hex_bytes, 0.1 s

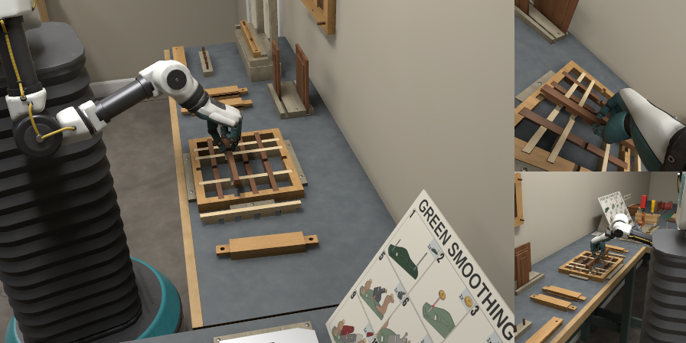R -108 728 1217, 2 100 -4, 99 -2 15, 1, tips 15 36 124, 16 58 125, 7 45 62, -10 44 56, -22 41 52. Base. Camera 797, -3 55 83, 100 5 0

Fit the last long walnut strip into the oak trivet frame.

80A8027FE800800800FFF800800800800800800800800800800800800800800800801805800
